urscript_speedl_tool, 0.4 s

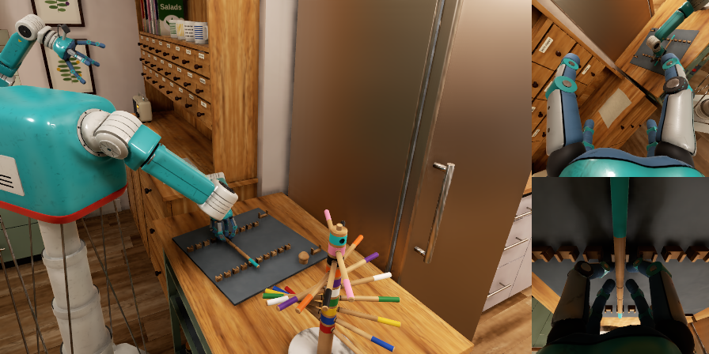R -138 772 1166, 16 97 -20, 98 -18 -10, 27, tips 0 -20 123, 20 0 123, 0 20 123, -20 0 123. L -618 173 1354, 83 55 11, 22 -14 -97, 126, tips 0 73 123, 73 0 123, 0 -73 123, -73 0 123. Base. Camera 1628, 1 41 91, 100 -2 0

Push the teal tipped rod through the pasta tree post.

speedl(in_tool([0.001, 0.001, 0.001, 0.00, 0.00, 0.00]), a=5) # right
rq_move(219) # right
set_thumb([0.000, 0.015, 0.001]) # right
set_index([-0.014, 0.000, 0.001]) # right
set_middle([0.000, -0.010, 0.001]) # right
set_ring([0.012, 0.000, 0.001]) # right
speedl(in_tool([0.000, 0.000, 0.000, 0.00, 0.00, 0.00]), a=5) # left
rq_move(0) # left
set_thumb([0.000, 0.000, 0.000]) # left
set_index([0.000, 0.000, 0.000]) # left
set_middle([0.000, 0.000, 0.000]) # left
set_ring([0.000, 0.000, 0.000]) # left
set_base([0.000, 0.000, 0.000])
